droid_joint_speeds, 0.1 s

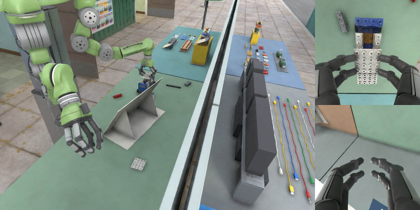R joints 33 -6 66 77 146 108 16, 559 -503 391, 63 -39 -67, 5 88 -47, 16, tips 18 -16 147, 18 16 147, -18 16 146, -18 -16 146. L joints 43 -29 77 53 44 -126 2, 350 454 116, -2 0 -100, -100 -1 2, 46, tips 19 31 134, 18 -31 133, -18 -32 133, -18 32 133. Torso joints 816. Base. Camera 874 -809 880, -25 75 -61, 94 35 5

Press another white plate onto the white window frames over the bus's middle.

[0.00, 0.00, 0.00, 0.00, 0.00, 0.00, 0.00, 0.87, 0.000, 0.000, 0.000, 0.000, 0.000, 0.000, 0.000, 0.000, 0.000, 0.000, 0.000, 0.000, 0.00, -0.21, -0.07, 0.27, -0.11, 0.23, -0.17, 0.76, 0.000, 0.000, 0.000, 0.000, 0.000, 0.000, 0.000, 0.000, 0.000, 0.000, 0.000, 0.000, 0.000, 0.000, 0.000, 0.00]
